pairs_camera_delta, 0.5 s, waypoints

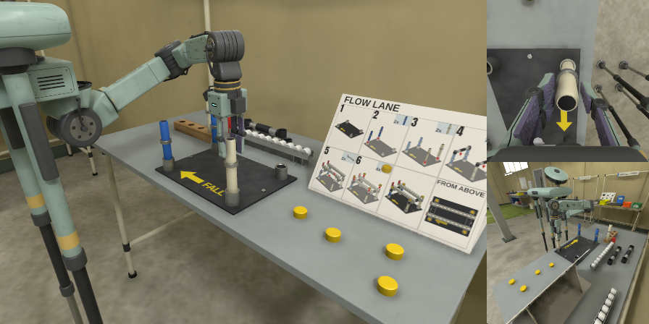R -34 -37 826, 2 91 42, -72 31 -62, 38. Base. Camera 485, -2 -91 -42

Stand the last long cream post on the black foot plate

position x=+0 y=-12 z=-6 rotation rx=-0.1 ry=-0.3 rz=-0.1 grip=+17 | base forward=+0 left=+0 turn_left=+0.0
